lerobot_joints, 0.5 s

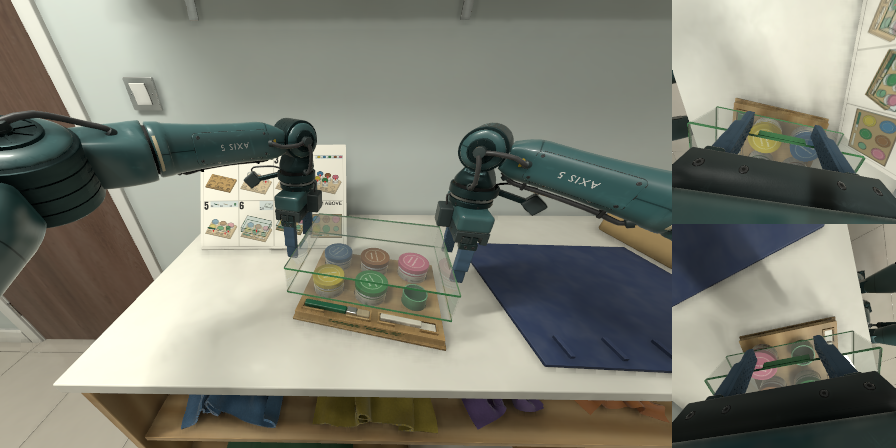R joints 102 45 -86 96 -81 101 154, 477 -217 120, 1 -1 -100, -98 21 -1, 80. L joints 113 15 -108 68 -66 89 127, 542 82 121, -1 2 -100, 98 -21 -1, 80. Torso joints 246. Base. Camera 120 0 399, 87 1 -49, 1 -100 0
{"right_j1.pos": 101.6, "right_j2.pos": 44.9, "right_j3.pos": -86.4, "right_j4.pos": 95.7, "right_j5.pos": -81.3, "right_j6.pos": 101.2, "right_j7.pos": 154.2, "right_grip.pos": 72, "left_j1.pos": 112.6, "left_j2.pos": 15.2, "left_j3.pos": -108.0, "left_j4.pos": 68.0, "left_j5.pos": -65.9, "left_j6.pos": 89.2, "left_j7.pos": 126.5, "left_grip.pos": 72, "t1.pos": 245.6, "forward.pos": 0.0, "left.pos": 0.0, "turn_left.pos": 0.0}

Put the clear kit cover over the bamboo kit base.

{"right_j1.pos": 98.1, "right_j2.pos": 45.5, "right_j3.pos": -87.7, "right_j4.pos": 97.3, "right_j5.pos": -83.7, "right_j6.pos": 97.2, "right_j7.pos": 154.6, "right_grip.pos": 73, "left_j1.pos": 109.6, "left_j2.pos": 14.4, "left_j3.pos": -108.7, "left_j4.pos": 70.1, "left_j5.pos": -67.2, "left_j6.pos": 84.8, "left_j7.pos": 128.4, "left_grip.pos": 72, "t1.pos": 245.8, "forward.pos": -0.1, "left.pos": -0.2, "turn_left.pos": 0.0}
